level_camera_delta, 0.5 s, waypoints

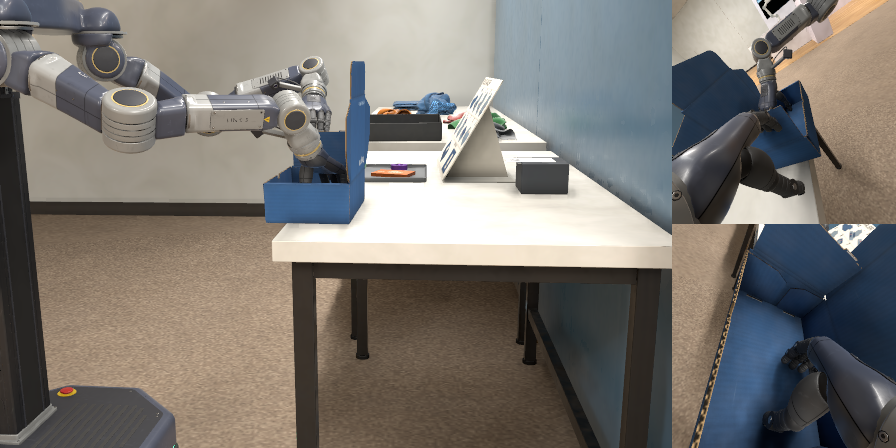R -40 294 1522, 1 100 0, 53 -1 85, 72, tips 15 2 124, 21 90 125, 4 88 125, -13 91 121, -28 91 108. L -75 193 1767, -7 96 -25, -9 25 96, 86, tips 16 -9 126, 20 -105 119, 4 -115 115, -12 -122 112, -28 -117 92. Base. Camera 1090, 0 21 98, 100 1 0

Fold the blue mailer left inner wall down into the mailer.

R498513497499500501498t500503501i500499500m500501500r500500500l500501500 L506502461509515490510t499528494i501494502m500503507r500509507l500507506 B500500500
